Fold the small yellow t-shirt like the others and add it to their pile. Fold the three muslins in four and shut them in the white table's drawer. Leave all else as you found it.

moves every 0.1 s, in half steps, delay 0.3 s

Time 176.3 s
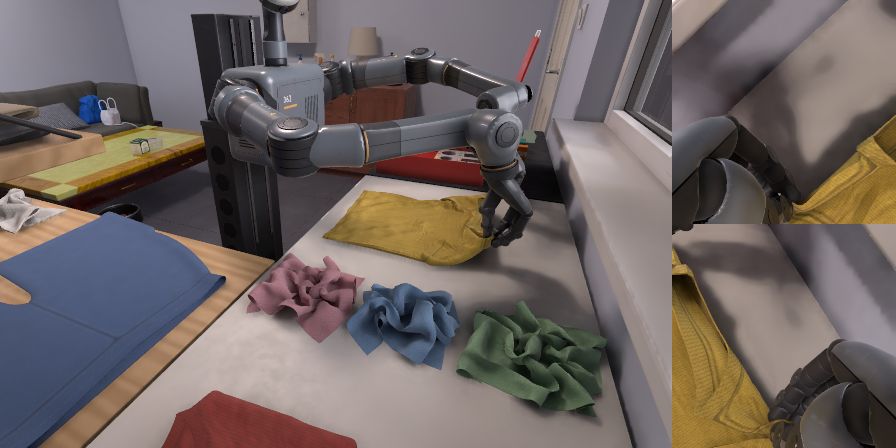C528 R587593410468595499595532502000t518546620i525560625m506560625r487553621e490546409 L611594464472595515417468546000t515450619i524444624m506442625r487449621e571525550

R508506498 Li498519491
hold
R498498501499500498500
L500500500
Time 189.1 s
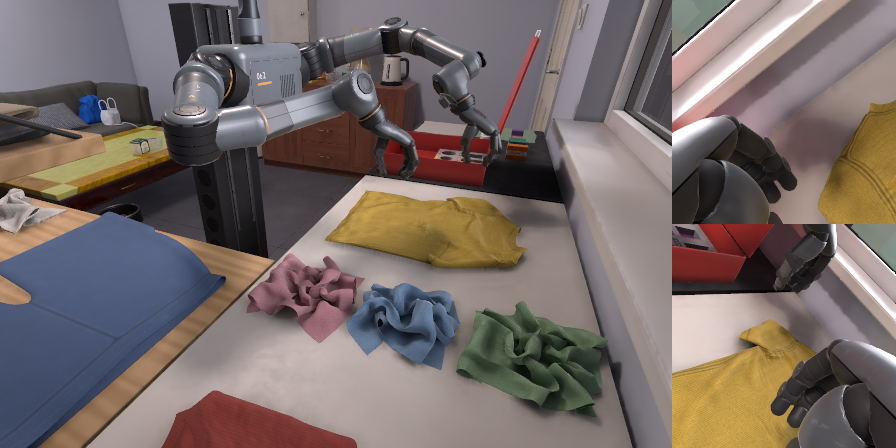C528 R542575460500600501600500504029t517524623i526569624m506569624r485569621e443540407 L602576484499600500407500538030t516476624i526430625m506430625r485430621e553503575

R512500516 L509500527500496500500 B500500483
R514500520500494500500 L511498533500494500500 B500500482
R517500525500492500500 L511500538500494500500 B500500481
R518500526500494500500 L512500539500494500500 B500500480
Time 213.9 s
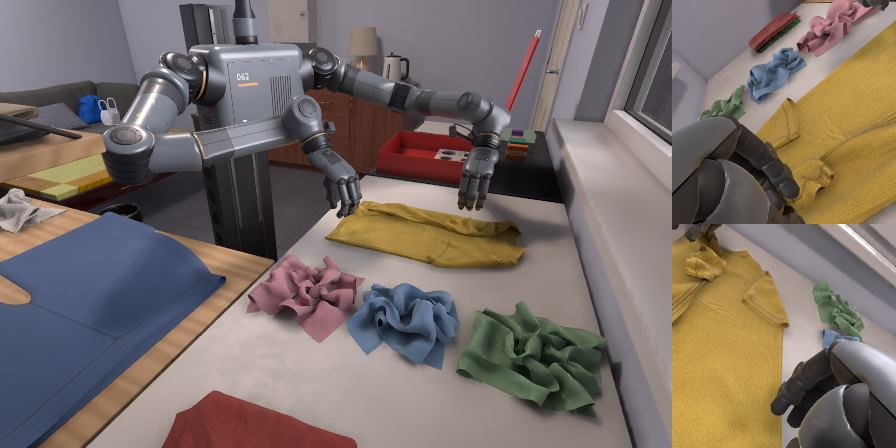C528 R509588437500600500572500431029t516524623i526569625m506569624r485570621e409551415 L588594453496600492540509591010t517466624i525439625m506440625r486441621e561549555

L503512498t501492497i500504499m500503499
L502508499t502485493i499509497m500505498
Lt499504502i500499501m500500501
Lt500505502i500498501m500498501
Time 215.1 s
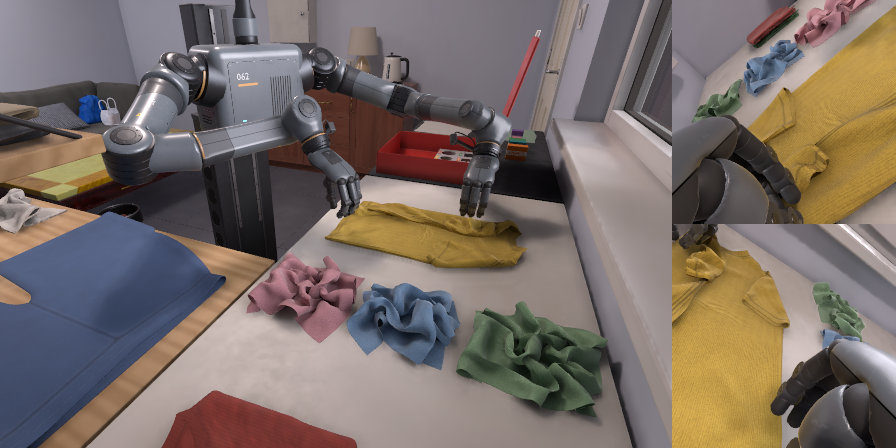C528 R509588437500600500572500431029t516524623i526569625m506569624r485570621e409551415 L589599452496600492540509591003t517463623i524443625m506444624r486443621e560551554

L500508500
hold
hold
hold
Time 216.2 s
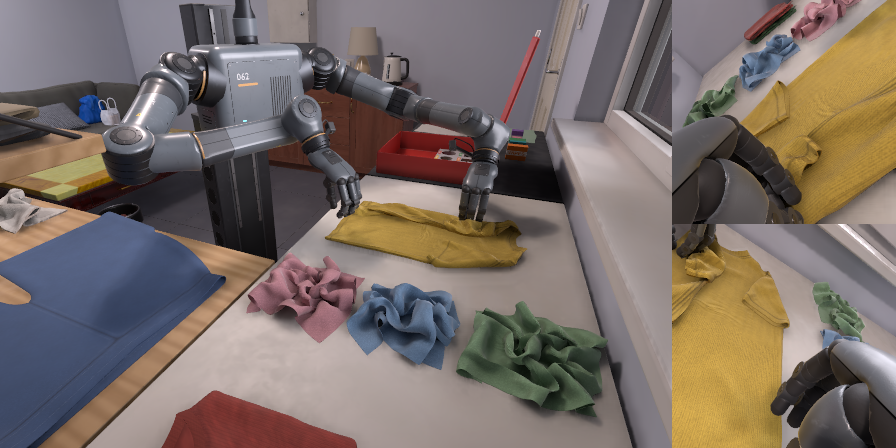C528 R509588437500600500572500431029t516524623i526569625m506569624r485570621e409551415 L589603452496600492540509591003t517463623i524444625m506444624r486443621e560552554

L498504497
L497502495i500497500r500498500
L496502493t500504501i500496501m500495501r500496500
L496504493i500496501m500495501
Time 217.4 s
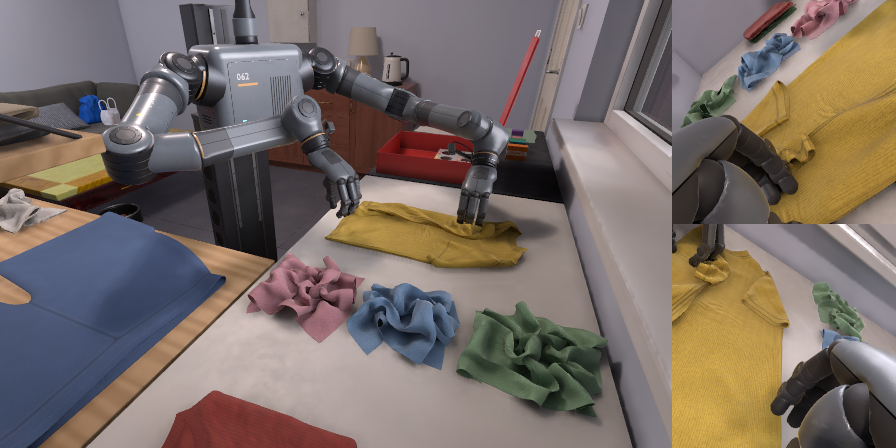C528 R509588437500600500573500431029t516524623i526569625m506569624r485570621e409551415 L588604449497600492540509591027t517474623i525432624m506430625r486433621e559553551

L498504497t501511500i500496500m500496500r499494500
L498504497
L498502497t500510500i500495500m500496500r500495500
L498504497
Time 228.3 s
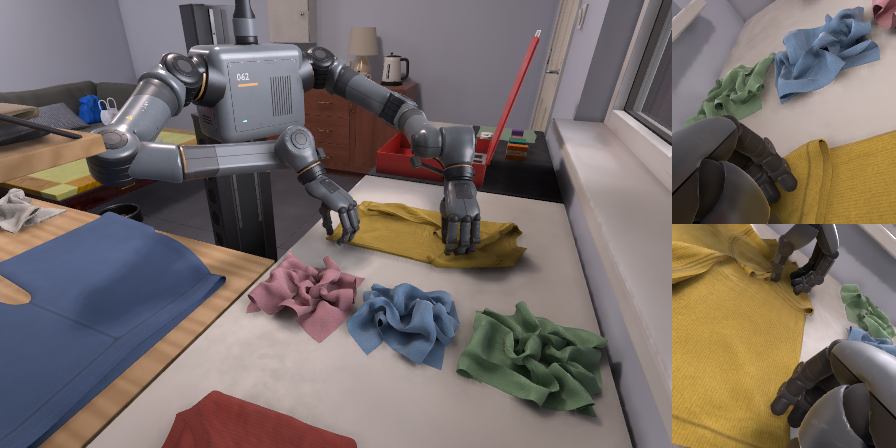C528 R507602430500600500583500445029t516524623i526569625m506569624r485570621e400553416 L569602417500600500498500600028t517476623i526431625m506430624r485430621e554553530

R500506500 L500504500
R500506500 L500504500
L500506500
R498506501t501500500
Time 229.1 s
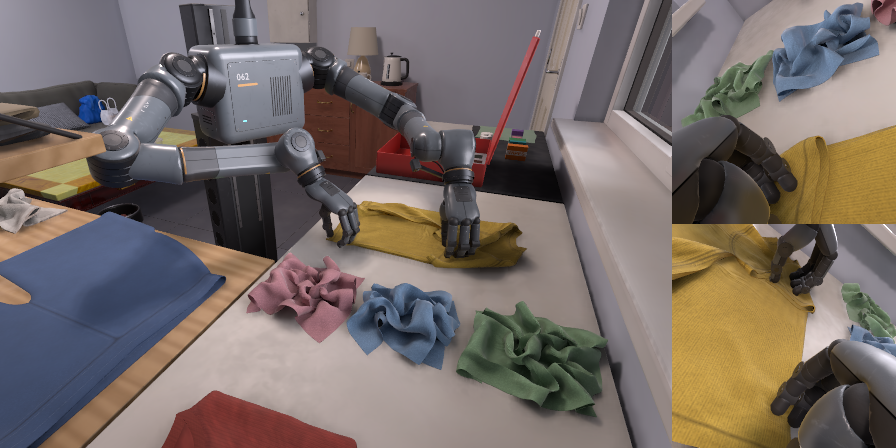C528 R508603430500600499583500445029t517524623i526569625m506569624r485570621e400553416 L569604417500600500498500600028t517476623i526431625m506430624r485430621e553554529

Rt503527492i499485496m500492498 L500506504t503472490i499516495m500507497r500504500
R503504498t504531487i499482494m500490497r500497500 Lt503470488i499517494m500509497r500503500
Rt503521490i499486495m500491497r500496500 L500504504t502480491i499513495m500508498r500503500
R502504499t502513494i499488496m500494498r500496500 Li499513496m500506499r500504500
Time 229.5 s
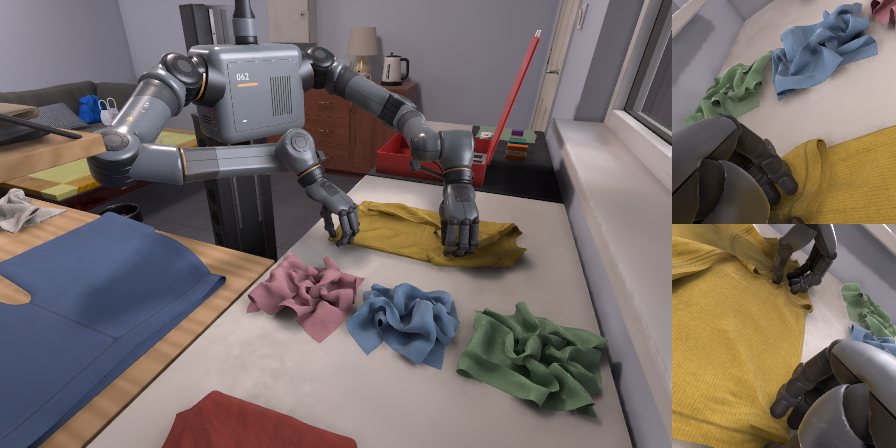C528 R508604430500600500583500445008t518538621i525561623m506565623r486564621e400553416 L569604418500600499498501600006t518460619i525440622m506435623r486435621e553555530

R502504499t501511495i499489497m500496499r500496500 L500504504t502486494r500504500
R501504497t501512495m500496499r500497500 L500504504m500504500r500504500
R502504496t501511496i499489497m500495499r500497500 L501506506t502488495i499513496r500504500
R502506496t501513495i499488496 Lm500504499
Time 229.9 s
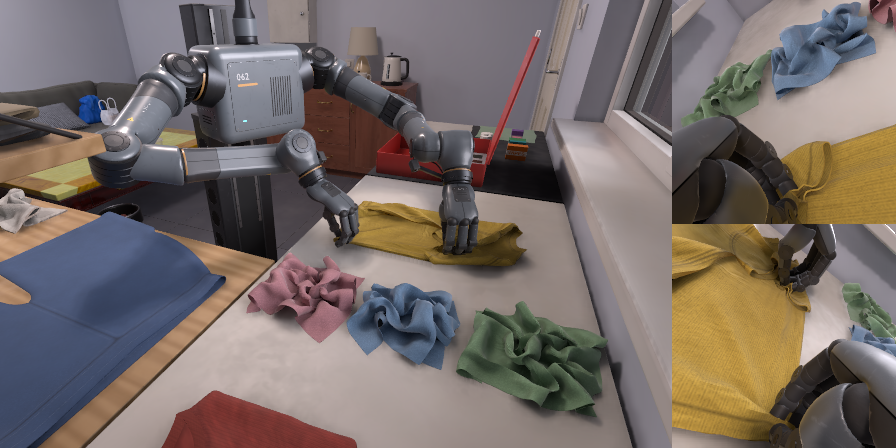C528 R508604430500600500583500445000t518544619i525559623m506560622r486560621e401554416 L569604418500600499498501600000t518455618i525441623m506441622r486440621e554555531

R502506496i499488496m500495499r500498500 L503506505t502488496m500504499r500502500
R502506496t502518492i499486495m500493498r500498500 L501508506t502485494i499515495m500505499r500502500
R502504496t503521490i499484494 Lt503483492i499516494m500506498
R502504496t503523489i499483493m500492497r500498500 L503508505t503480490i498519493m500507497r500502500
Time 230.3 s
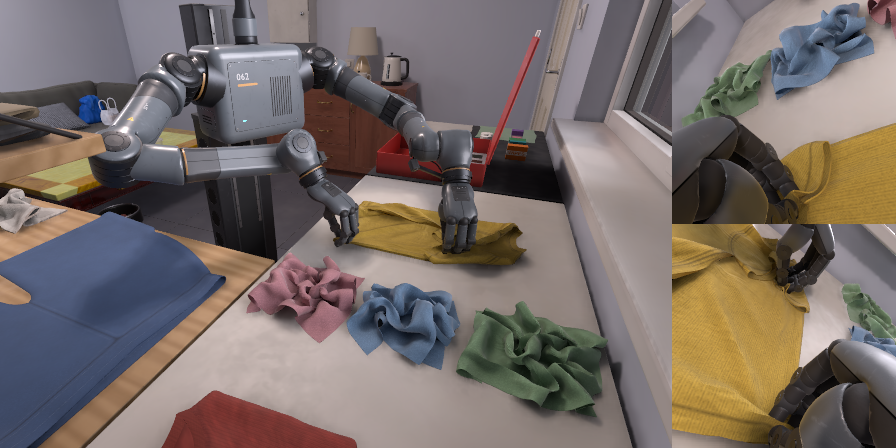C528 R509604430500600500583500445000t518543620i525558623m506559623r487557621e401554416 L569604419500600499498501600000t518455619i525441624m506442623r487443621e554555532

R502506496t504525487i498482492m500491496 L501508506t503478489i498520492m500508497
R502506496i498481492r500498500 L501508506t503477488
R504504495t504525487 L501508506t504476487i498521491m500509497r500502500
Li498522491
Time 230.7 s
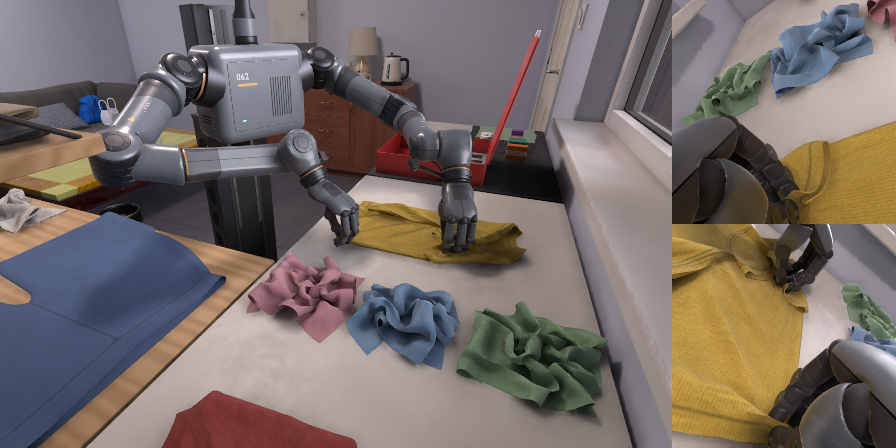C528 R509604429500600500583500445000t518543620i524558624m506558624r487555621e401554416 L569604420500600499498501600000t518455620i525441624m506443623r487445621e554555533

Rt504526486i498480491m500490496 Lt504476487m500509496
Lt504475487m500509496r500502499
Rr500499500 Li498522490
Lt504474486i498523490
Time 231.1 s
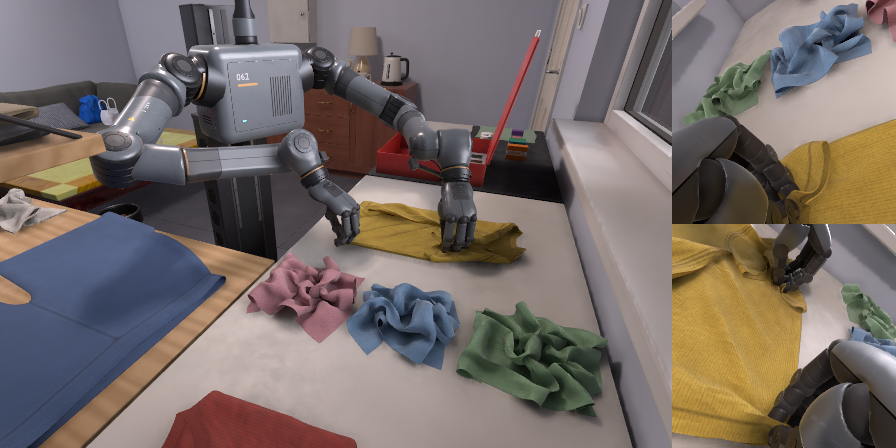C528 R509603429500600500583500445000t518543620i524558624m506558624r487553621e402554416 L569604420500600499498501600000t518455620i525441625m506444624r487448621e554555533

R502504499t504527486 Lm500510496r500501500
L502508503
Lr500501500
Ri498479491m500489495 Lm500510495
Lr500501500
hold
Rr500499500
Rt504528485
hold
R502504499
R502494503497500502500 L505500504503502501500
R504484507495500503500 L506490506503504501500
R505476509493500504500 L509482507502504499500t504473485
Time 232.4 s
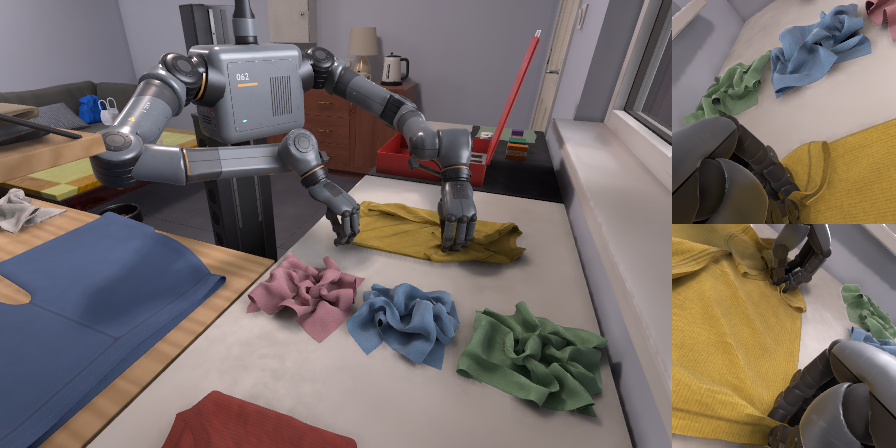C528 R509603429500600500583500445000t518543621i524558625m506558624r487552621e402554416 L569604421500600499498501600000t518455621i525441625m506444624r487449621e554555533

R503472510490500503500i498478490m500489495 L509476507500504500500i498524489
R502472511490500503500 L506476506500504500500
R502474511490500503500 L505478504502506499500
R506478517490498506500 L511482507502510499500
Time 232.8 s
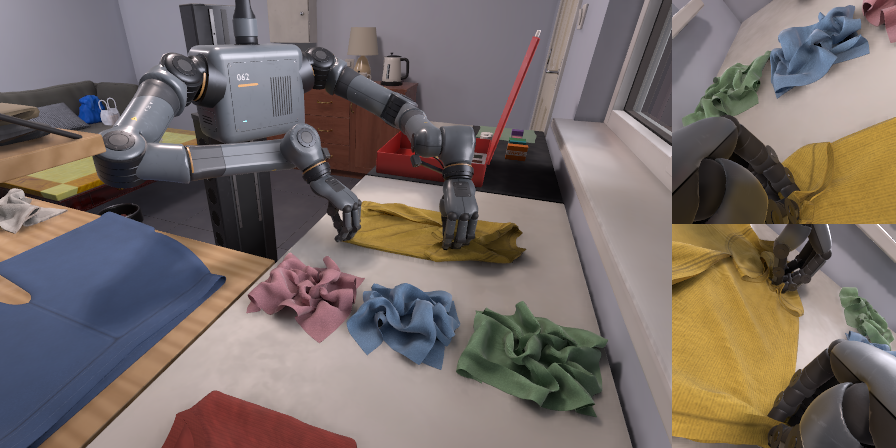C528 R510600430497600495583500445000t518543621i524558625m506558624r487552621e405553415 L570601422500600500501500600000t518455621i525441625m506444624r487449621e556553534

R509484527488498507500 L517488513500514500500
R511486533487498506500 L519490516500514500500
R511484533487496506500 L519488516500514500500
R510484532485496507500 L518488515500516500500
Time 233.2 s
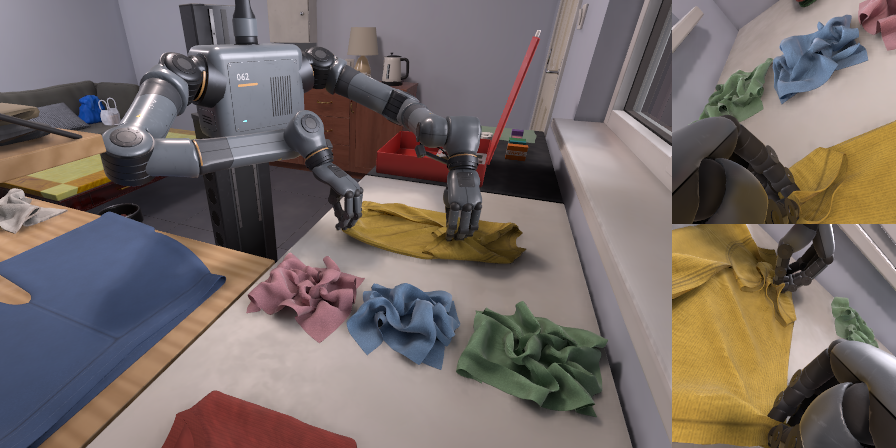C528 R511594433494599488584498445000t518543621i524558625m506558624r487552621e411552415 L572597423500600501507499600000t518455621i525441625m506444624r487449621e557551535

R510486532485498507500e549494503 L516490516500516500500
R511496533486496508500e551494507 L518494515500514500500
R512504535486496508500 L518498515501514502500
R513508534486496508500 L518502515501516502500
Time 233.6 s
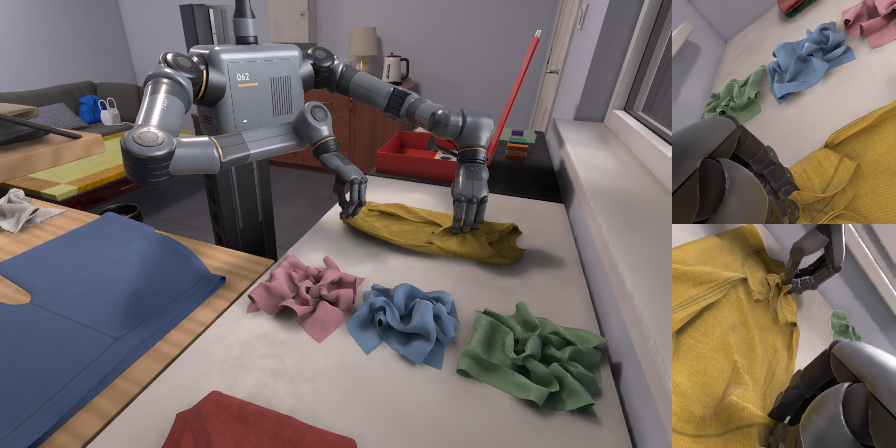C528 R513591440490597477585497447000t518543621i524558625m506558624r487552621e421552416 L576595427500600501518499598000t518455621i525441625m506444624r487449621e558549535

R513508534486494508500 L518502515500516500500
R512508535485494509500 L518500515500514500500
R511508533484496508500 L516502516500514500500
R509510527487496506500 L514504512500514500500
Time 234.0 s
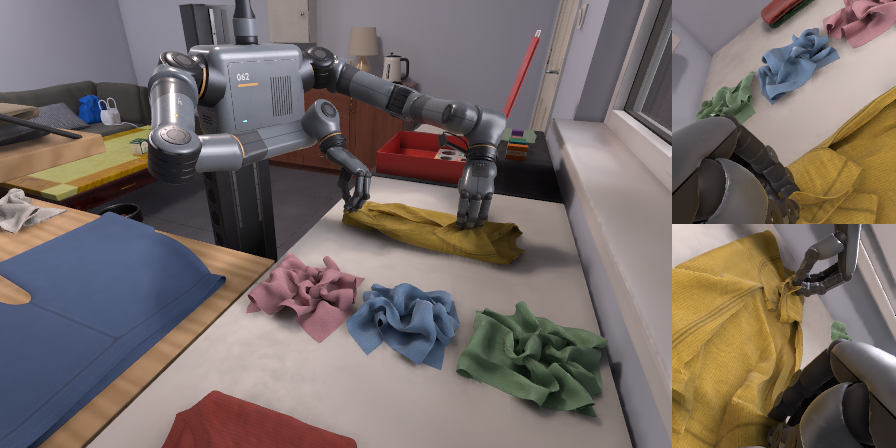C528 R516592447484593467587497450000t518543621i524558625m506558624r487552621e432552419 L580594430500600501530499595000t518455621i525441625m506444624r487449621e558548535

R505514520490498506500 L511508510500512500500
R505514516490498506500 L508510509500510500500
R504512514490498506500 L509510511500510500500
R505514516490496506500 L509510511500510500500
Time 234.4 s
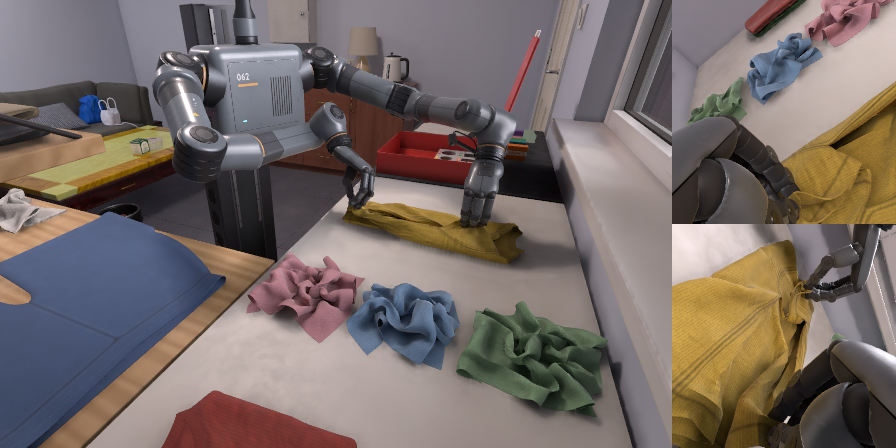C528 R518594453480588456588497453000t518543621i524558625m506558624r487552621e441553423 L584595433500600501540500592000t518455621i525441625m506444624r487449621e558547533

R505514516491496505500 L511508510500510500500
R502508511495498503500 L506506506
R499502503
hold
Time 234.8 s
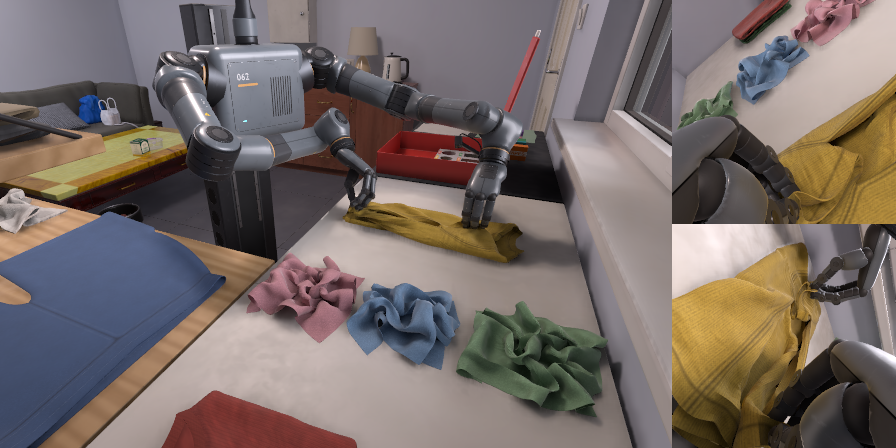C528 R519597456477583449589497455000t518543621i524558625m506558624r487552621e446554426 L586597435500600501547500588000t518455621i525441625m506444624r487449621e557547532

hold
hold
hold
hold
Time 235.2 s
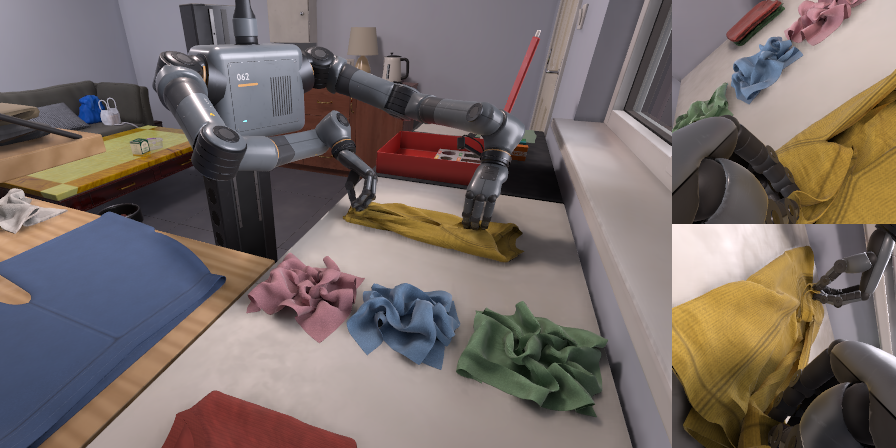C528 R519597457477582448590497456000t518543621i524558625m506558624r487552621e447554426 L586598436500600501548500588000t518455621i525441625m506444624r487449621e557547532

R500502500
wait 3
R498500501t503525487i498480491 L501500502t503476488i498522491m500509496
Rt501512495i499489495m500495497r500504500 L501502502t501489496i499513495m500504498r500496500
R498502501t500496501i500499499m500501500r499508500 L501504502t499506502i500502499m500498500r499492500
Rt499490503i500502500m500502501r499508500 Lt499510502i500500499m500497500
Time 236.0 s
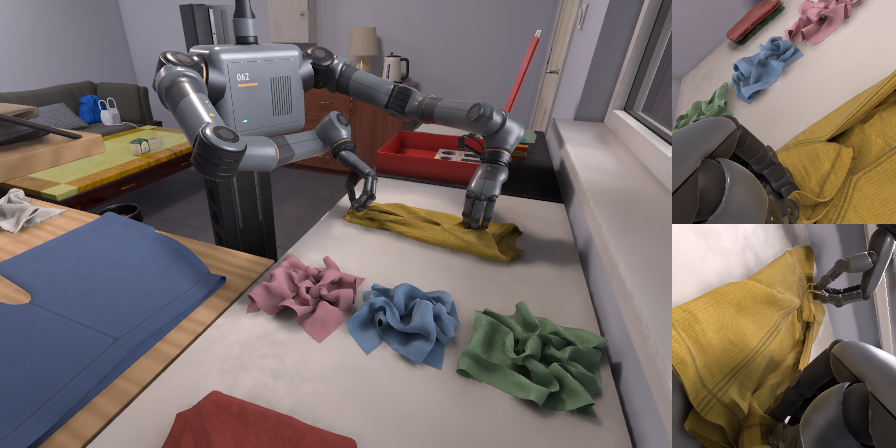C528 R519597457477582448590497456000t518543621i524558625m506558624r487552621e447554426 L586598436500600501548500588000t518455621i525441625m506444624r487449621e557547532

R500502500t499486503i500505500m500506501r499508500 L501502502t499516503i500495499m500493500r499491500
R500502500t499490502i500504500m500504500r500503500 L501502502t499510502i500497500m500497501r500497500
Rt500493500i501506500m500506500r500505500 L501504502t500509500i501494500m500494500r499494500
R500500504m500503500 L501502502t500504500m500496500
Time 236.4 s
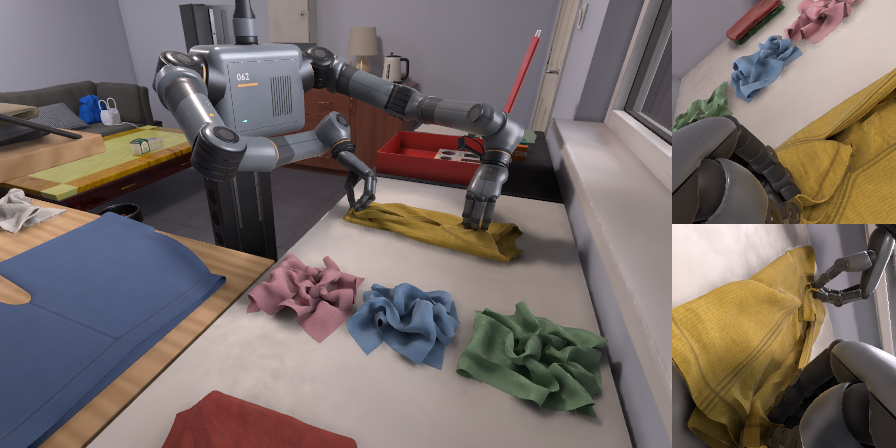C528 R519598457477582448590497456005t517537623i525559624m506559625r486559621e447554427 L587598436500600501548500588003t517461622i524442624m506442624r486442621e557548532

R504496511e509496504 L502496503
R507490519502500499500i500501500e517494509 L502488508r500498500
R508488525r500501500 L504484511
R508488525503500498500 L504484511
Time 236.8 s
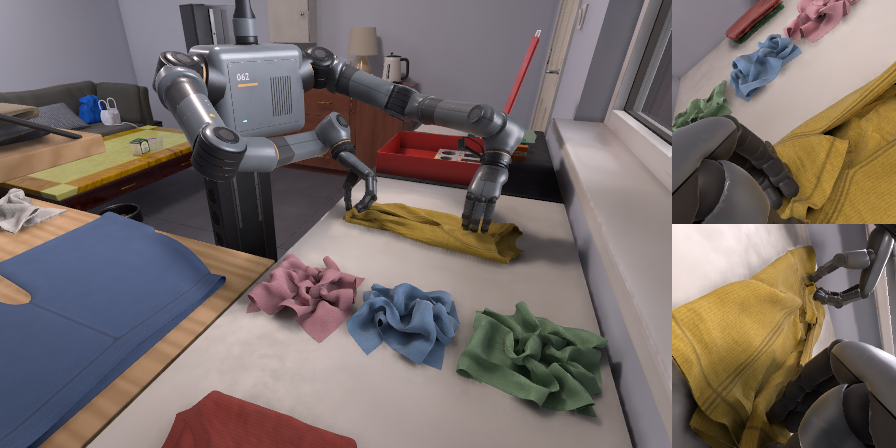C528 R519598458477582448590497456020t517528623i525565625m506565625r486565621e448554427 L587599436500600501548500588020t517472623i525436624m506435624r486435621e557548532

R510486524 L503484510
R508486521503500498500t500499500i500501500m500501500r500501500 L502484511i500499500m500499500
R504478511510498497500 L498478515500494500500e511490531
R501470502517494497500t500498500i500502500m500502500r500502500 L492472521500486500500t500501500i500499500m500499500r500499500
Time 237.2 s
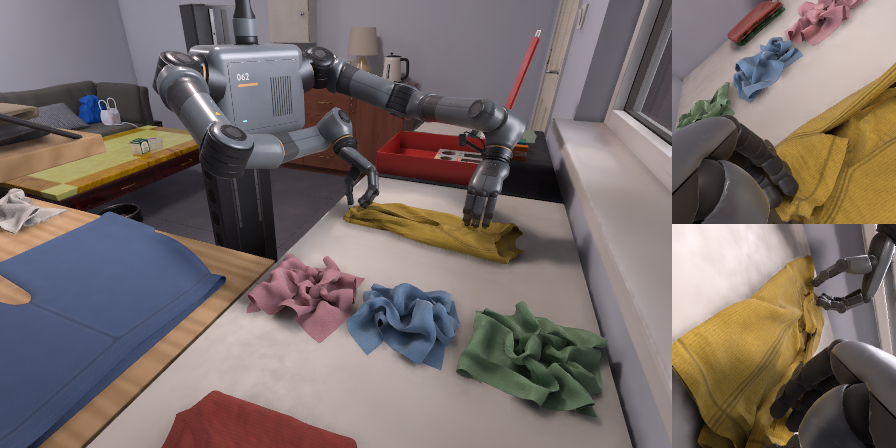C528 R521596463478583449590497456021t517528623i525566624m506565625r486566621e451554430 L588596439500600500548500588021t517472624i525435624m506435625r486434621e558547535

R497466495520492495500i500501500 L489468525500482500500
R497468495520492495500t500498500i500502500m500502500r500502500 L487466524500484500500i500499500m500499500r500498500
R497468495520492495500i500501500 L489468525500484500500t500501500r500499500
R499468494520492495500t500498500i500502500m500502500r500502500 L489470525500484500500t500501500i500498500m500498500r500499500
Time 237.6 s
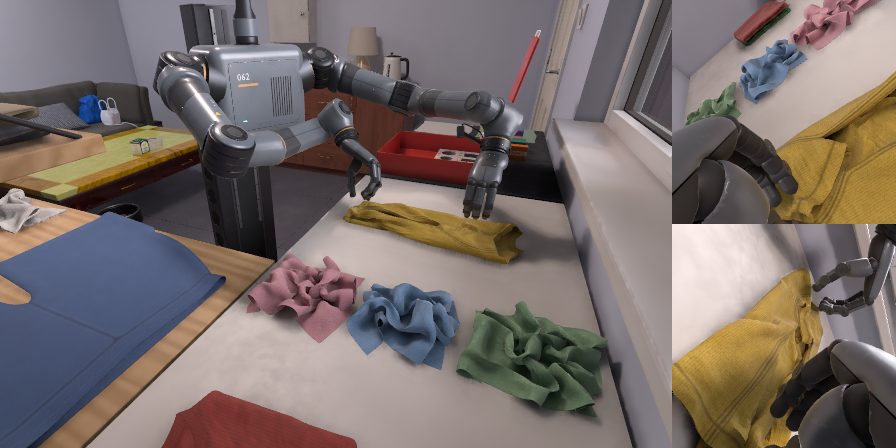C528 R522590465481588456591499458024t517527623i525567625m506567625r486567621e448554427 L587590442500600500542500591022t517473624i525434624m506434625r486434621e561545544

R499468494521492497500 L489470525500484500500m500499500
R497470495519492496500 L490470522500484500500
R498480497511494498500 L494482513500490500500
L498496504
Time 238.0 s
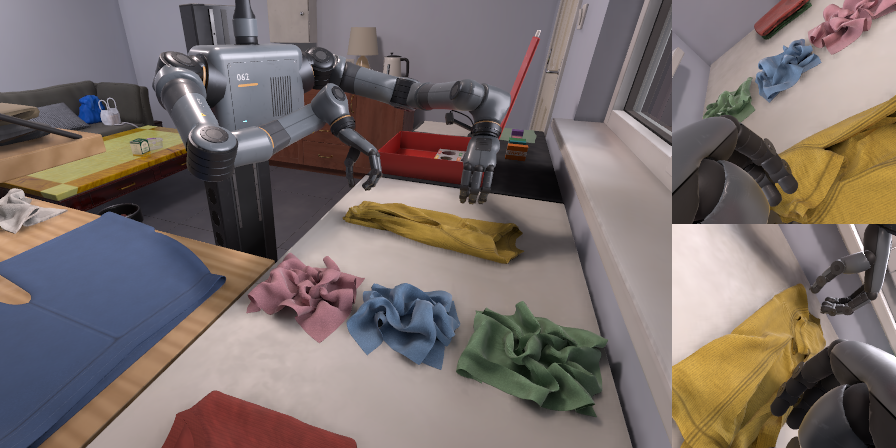C528 R522584465487594470593501464027t517525623i526569625m506569625r485569621e442554423 L585584448500600500530500595025t516474624i525432624m506432625r486432621e563543554

R502500499500500500500
hold
R498498497502500499500 L498498504500498500500t500501500m500499500r500499500
R496492481506494499500e475492485 L492488521500486500500
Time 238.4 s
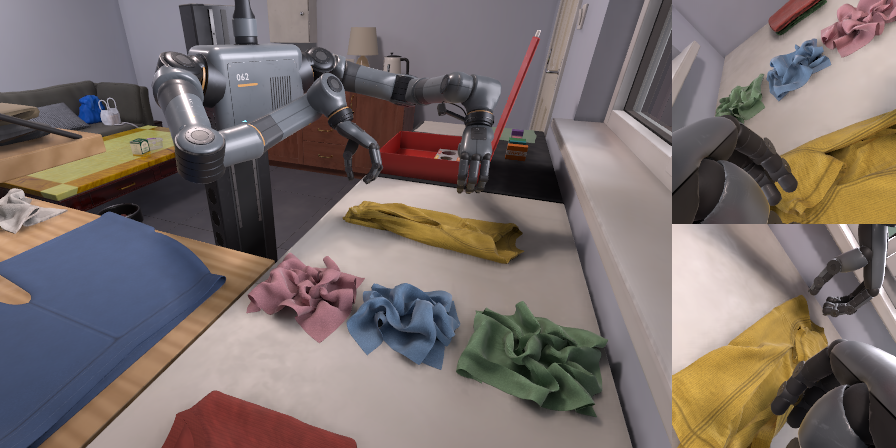C528 R521580464489596476595503468029t517524623i526570625m506569625r485570621e439554422 L584580450501600500524500597025t516474624i525432624m506432625r486432621e563543557

R495484465510488497500t500499500 L486480539500474500500t500502500i500499500r500499500
R495480456511486496500 L482476548500470500500
R494482455514484496500 L479478550500468500500m500499500r500499500
R495482454514484496500 L479478547501468502500
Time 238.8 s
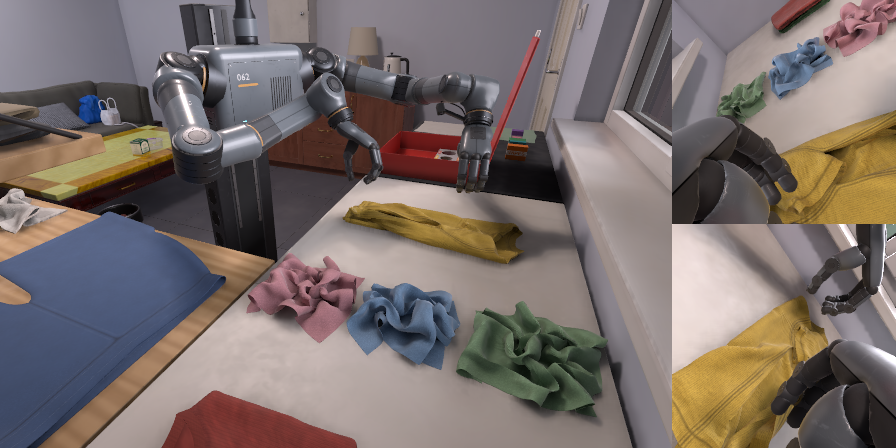C528 R521579461491597479596503471029t517524623i526570625m506569625r485570621e434552419 L583579453500600500517500599026t516474624i525432624m506431625r485431621e563541563

R497482453514486496500i500501500m500501499r500501500 L481478546501468502500t501501500i500499500m500499500r500499500
R498482454514486496500 L481478546501468502500
R497484455514486496500m500501500 L481478549500468500500t500501500i500499500m500499500r500499500
R495482454514486496500 L481478549500468500500
